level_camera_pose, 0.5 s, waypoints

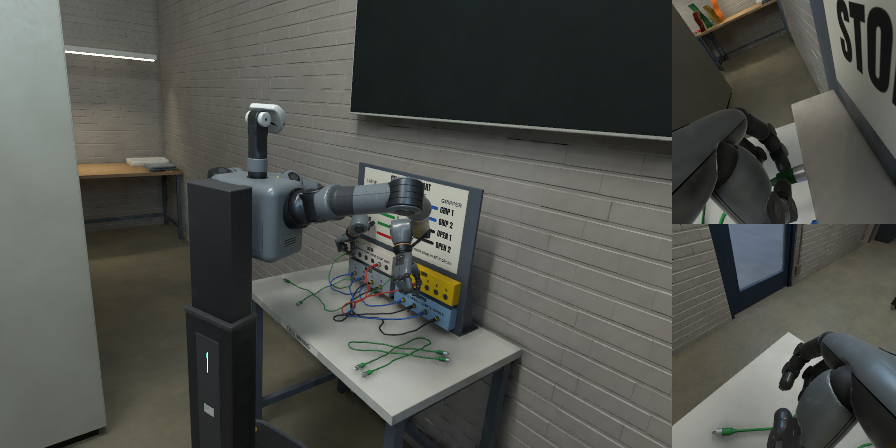R 302 579 1263, 50 86 -11, -51 19 -84, 8, tips 17 29 108, 25 64 109, 6 44 75, -13 40 66. L 93 663 1828, 16 97 18, 75 0 -67, 0, tips 17 -34 108, 25 -56 109, 6 -45 64, -14 -43 56. Base. Camera 807, 2 27 96, 100 -6 0
R575645566550586489449519416008t500500500i500500500m500500500r500500500 L523666707516597518575500433000t500500500i500500500m500500500r500500500 B500500500

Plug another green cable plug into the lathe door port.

R575645566550586489449519416009 L525665708529592526579492439000t505481490i499519485
